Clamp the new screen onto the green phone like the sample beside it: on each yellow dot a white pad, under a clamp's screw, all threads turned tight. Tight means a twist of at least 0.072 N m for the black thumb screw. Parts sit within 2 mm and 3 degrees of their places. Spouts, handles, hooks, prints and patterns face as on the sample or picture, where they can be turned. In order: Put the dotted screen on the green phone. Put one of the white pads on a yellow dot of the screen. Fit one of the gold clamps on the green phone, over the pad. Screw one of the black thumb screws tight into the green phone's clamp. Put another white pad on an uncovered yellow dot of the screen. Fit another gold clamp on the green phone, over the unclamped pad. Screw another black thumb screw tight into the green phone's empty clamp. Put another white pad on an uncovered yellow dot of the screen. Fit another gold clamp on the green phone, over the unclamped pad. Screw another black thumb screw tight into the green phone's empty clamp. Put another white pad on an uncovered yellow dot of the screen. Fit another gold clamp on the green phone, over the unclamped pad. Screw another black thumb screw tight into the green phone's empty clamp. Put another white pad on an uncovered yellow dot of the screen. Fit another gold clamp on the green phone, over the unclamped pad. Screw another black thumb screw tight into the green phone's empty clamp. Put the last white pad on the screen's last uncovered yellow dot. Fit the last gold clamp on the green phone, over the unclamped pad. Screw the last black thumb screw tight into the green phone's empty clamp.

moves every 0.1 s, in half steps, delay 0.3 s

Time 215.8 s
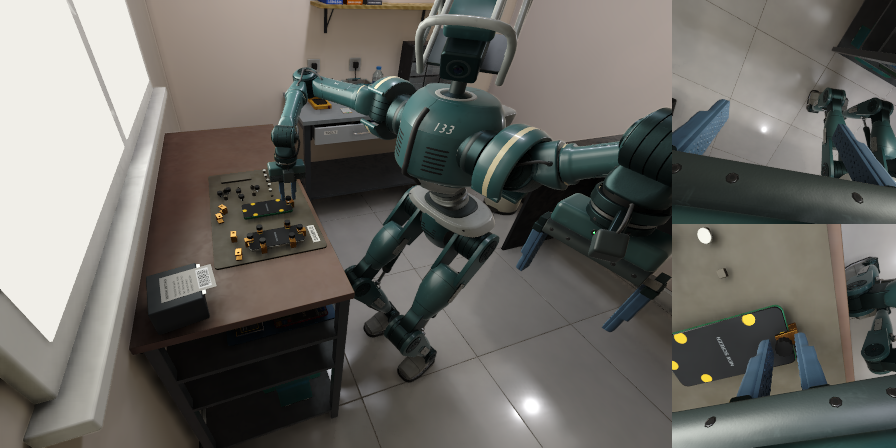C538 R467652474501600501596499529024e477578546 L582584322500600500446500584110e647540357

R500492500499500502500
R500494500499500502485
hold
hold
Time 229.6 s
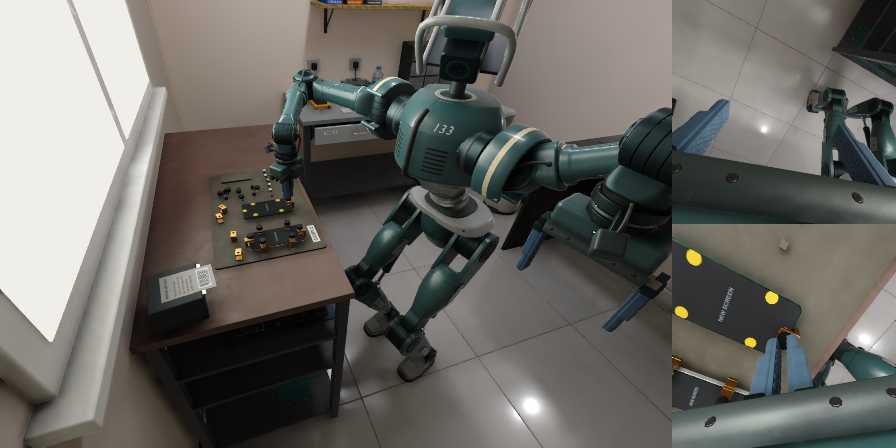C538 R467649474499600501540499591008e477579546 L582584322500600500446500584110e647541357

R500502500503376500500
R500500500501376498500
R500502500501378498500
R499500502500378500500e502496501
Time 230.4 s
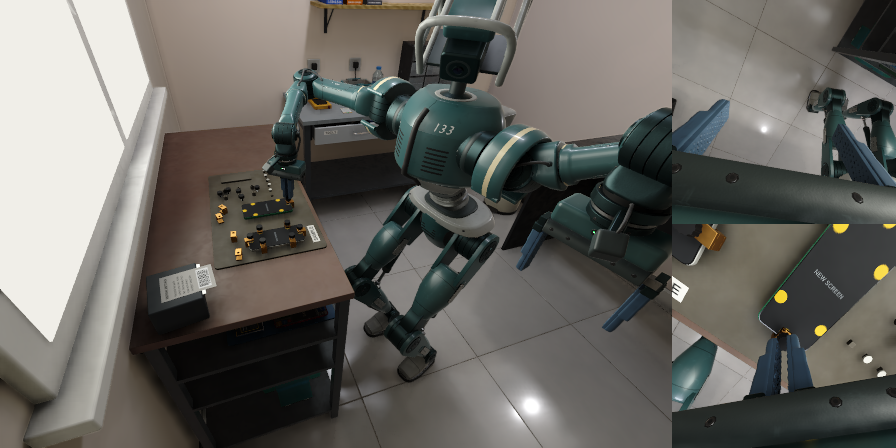C538 R466649474500600501402499519008e477578546 L582584322500600500446500584110e647541357

R500500500501376498500
R500500500501376498500
R500500500501376498500
R500500500502378501500e500494500
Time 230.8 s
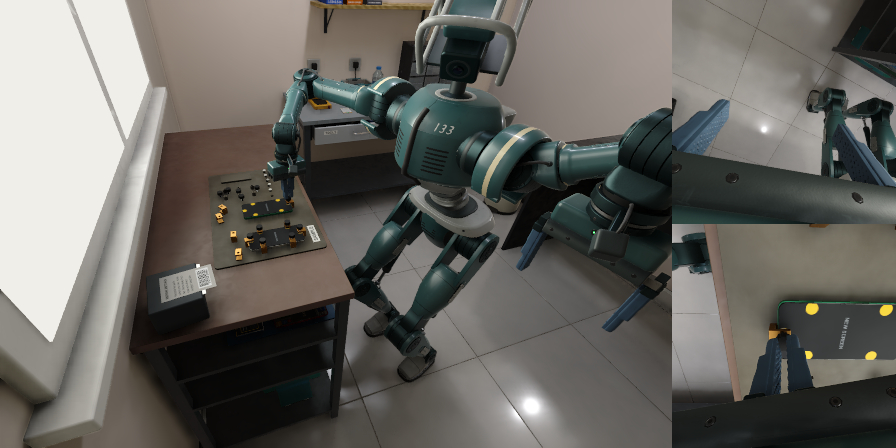C538 R466649474499600501423500436008e477578546 L582584322500600500446500584110e647541357

R500500500502378501500
R500500500500378500500
R500500500501378498500
R500500500503394500500e498496499
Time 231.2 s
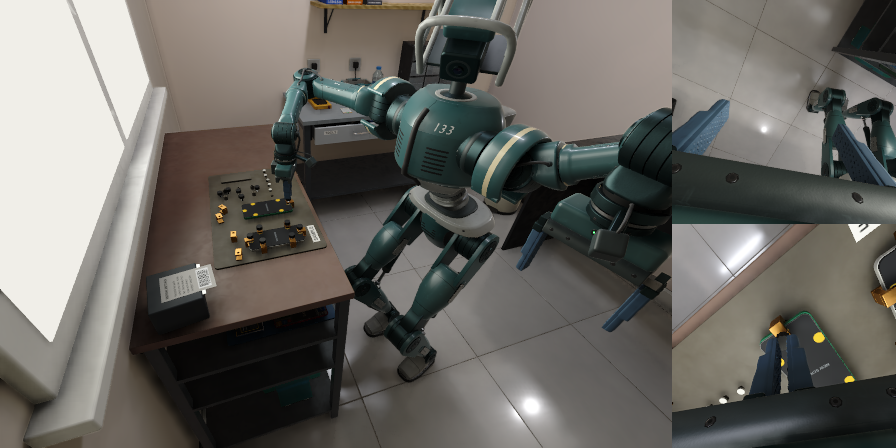C538 R466649474500600501503501400008e477578546 L582584322500600500446500584110e647541357

R500502500502416501500
R502510501500452500500
R502518504500486500500
R500518503500530500500
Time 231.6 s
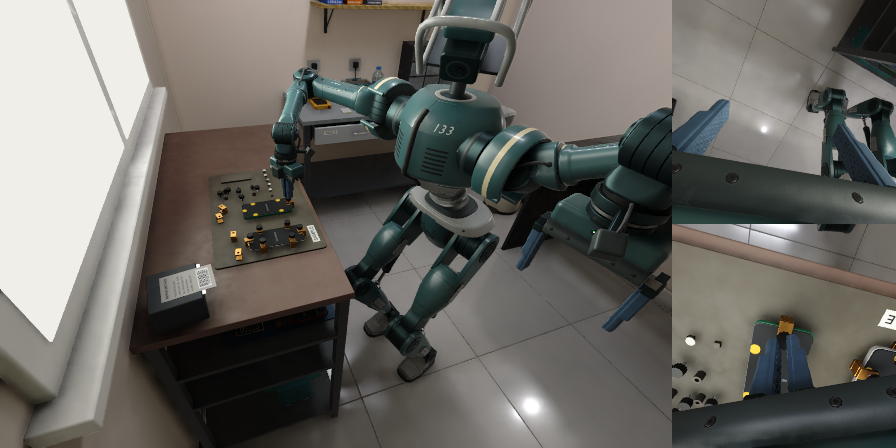C538 R466649474500600501577501436008e477578546 L582584322500600500446500584110e647541357

R502522504501566498500
R501522506500596497500e500504500
R501522506498616499500e500502497
R502524504500624500500
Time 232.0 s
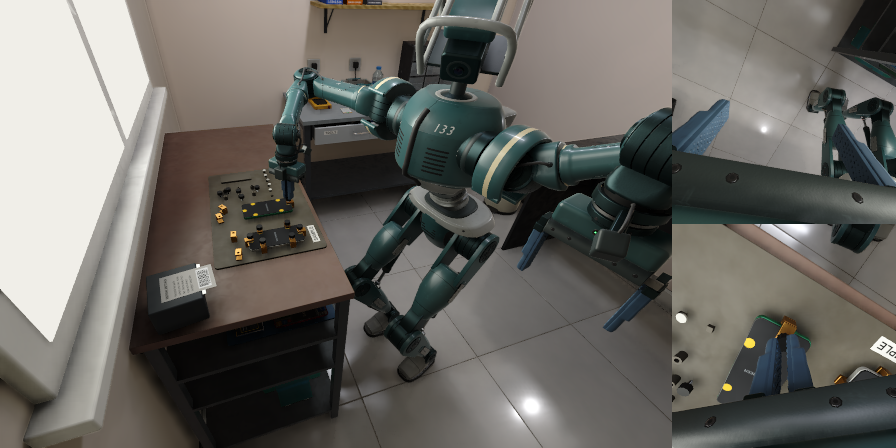C538 R467650474499600501585501447008e477578546 L582584322500600500446500584110e647541357

R502524504501626498500
R502524504500626497500
R502524504500624497500
R502524504498626499500e500504497
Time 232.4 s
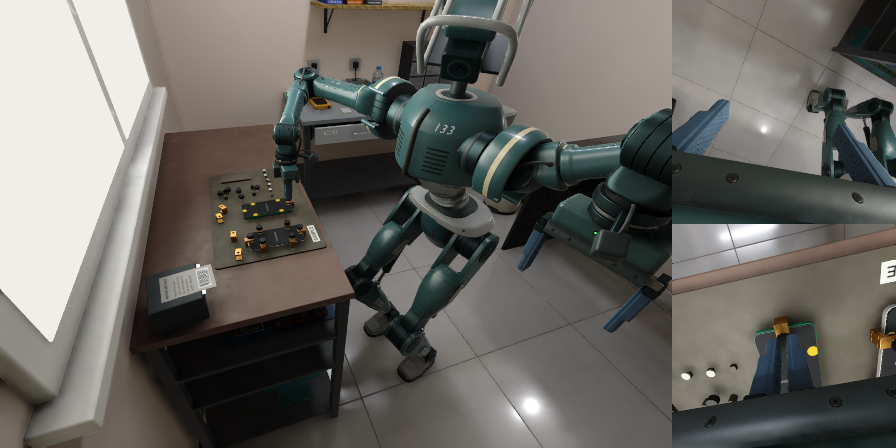C538 R467650474498600500524501403008e477578546 L582584322500600500446500584110e647541357

R502524504498626499500e500502503
R502524504498626499500e500506500
R502524504498626499500e500508503
R502524504500626497500e498510499
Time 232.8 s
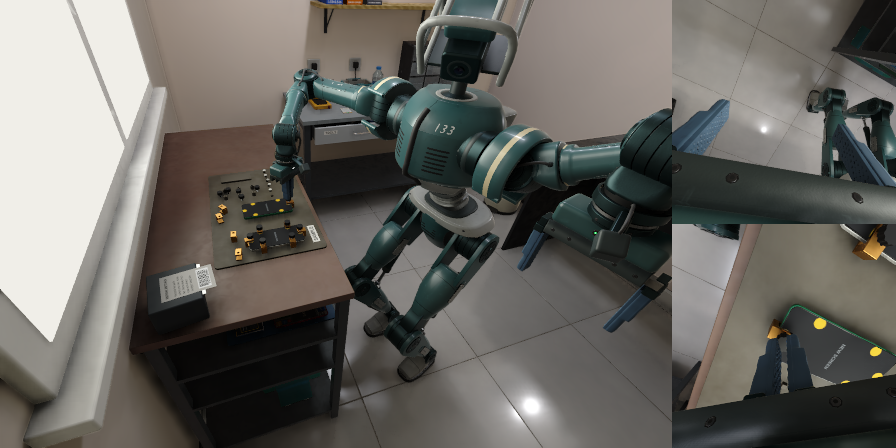C538 R466650474499600501439500420008e477578546 L582584322500600500446500584110e647541357

R502524504500626497500e500506503
R502524504498626499500e500506500
R502524504500626500500e498508499
R502524504501626498500e499506502
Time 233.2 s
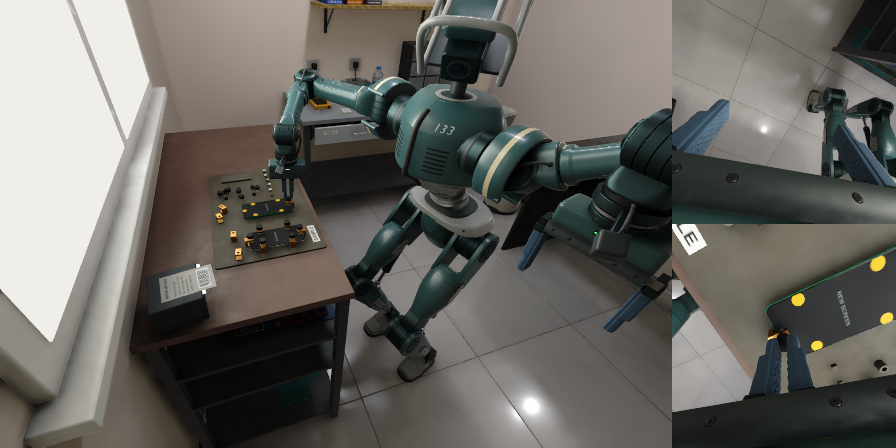C538 R466650474499600500400499498008e478579547 L582584322500600500446500584110e647541357

R502524504500626497500e498506499
R502524504500626497500e498508499
R502524504500626497500e498508496
R502524504500626500500e498508499
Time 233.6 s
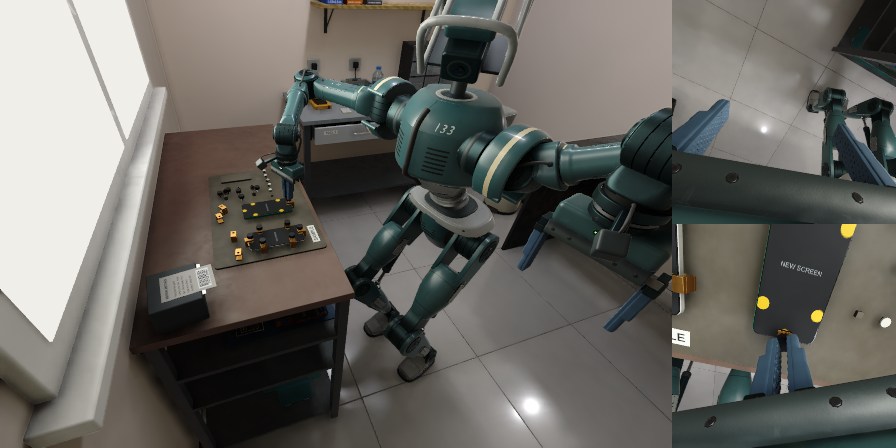C538 R467650474499600500436499577008e478579547 L582584322500600500446500584110e647541357

R502524504500624500500e498508499
R502524504500626497500e498506499
R502524504500624497500
R502524504500608497500
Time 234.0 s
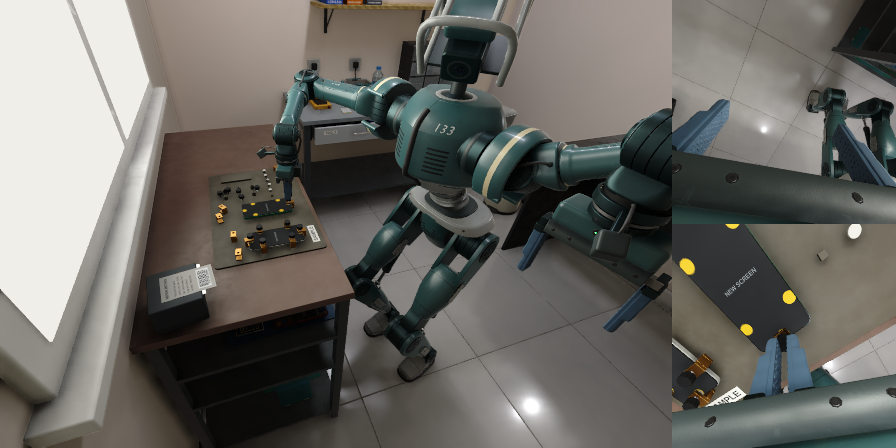C538 R467650474498600500520500598008e478580547 L582584322500600500446500584110e647541357

R500522503500588497500
R499510502501552498500
R498498499501520498500
R498496499
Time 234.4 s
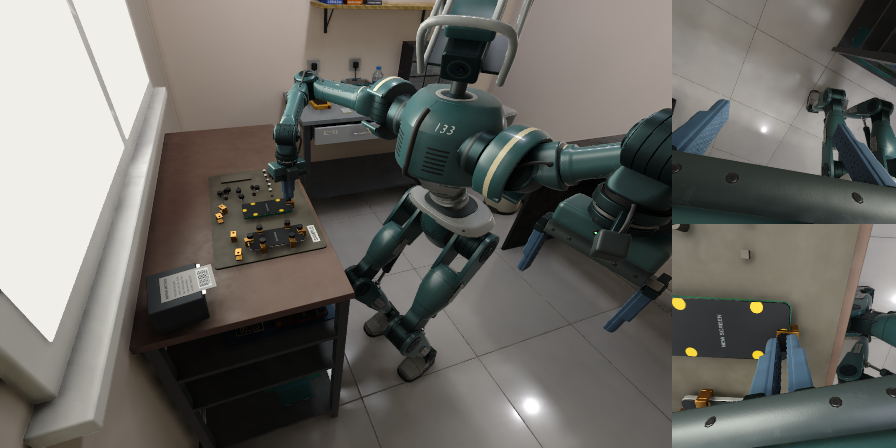C538 R467650474499600500586501550008e478580547 L582584322500600500446500584110e647541357

hold
R500498500
hold
R500500500500496500500
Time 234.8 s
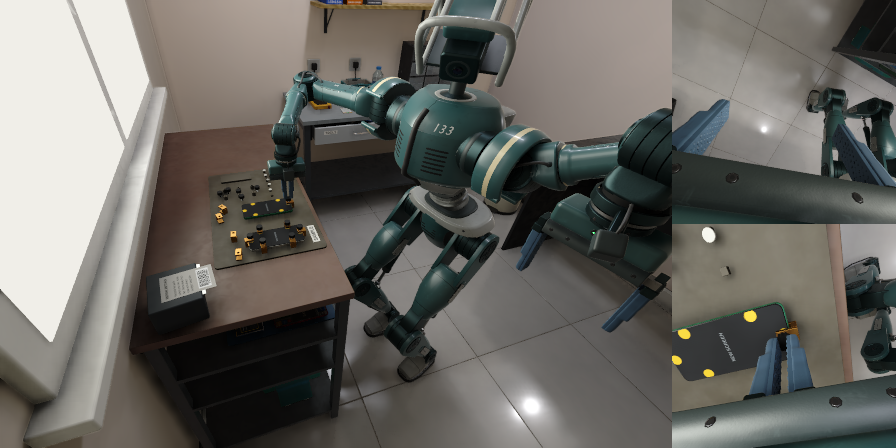C538 R466650474500600501596500529008e477580546 L582584322500600500446500584110e647541357

R500500500500468500500
R500500500500436500500
R500500500502406501500e500494497
R500500500502386501500
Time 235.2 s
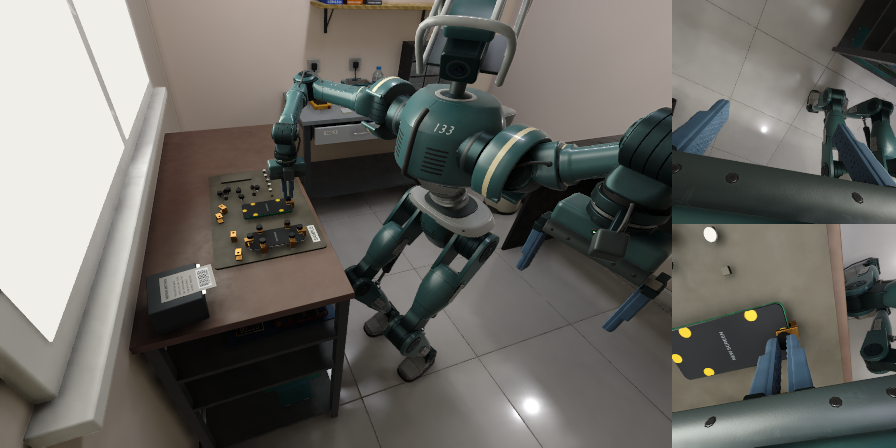C538 R466649474500600501595500532008e477580546 L582584322500600500446500584110e647541357

R498500499500378500500
R500502500501378498500
R500500500501378498500e500496497
R500500500500378500500
